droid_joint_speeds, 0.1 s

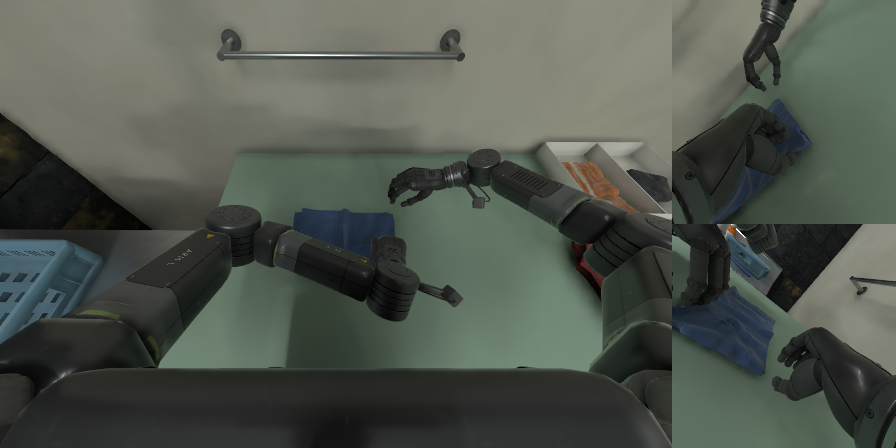R joints 65 49 -80 71 143 -59 -93, 504 -189 53, 4 43 -90, 7 90 43, 24, tips 15 28 124, 21 66 125, 4 67 125, -13 67 122, -28 69 109. L joints 61 -2 -98 112 14 -101 94, 313 -136 43, 14 -3 -99, -96 24 -14, 21, tips 15 -29 124, 21 -65 125, 4 -65 125, -13 -66 121, -28 -67 110. Torso joints 296. Base. Head 0 54. Camera 83 -3 573, 55 0 -84, 0 -100 0

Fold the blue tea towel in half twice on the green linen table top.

[0.00, -0.01, 0.00, -0.01, 0.00, 0.00, 0.00, 0.75, 0.000, 0.000, 0.000, 0.000, 0.000, 0.000, 0.000, 0.000, 0.000, 0.000, 0.000, 0.000, 0.000, 0.000, 0.000, -0.18, 0.01, -0.05, 0.01, -0.39, -0.07, -0.01, 0.72, 0.000, 0.013, 0.001, 0.000, -0.015, 0.000, 0.000, -0.021, 0.000, 0.000, -0.013, 0.000, 0.000, -0.019, 0.000, 0.001, 0.000, 0.000, 0.00, 0.00, 0.00]
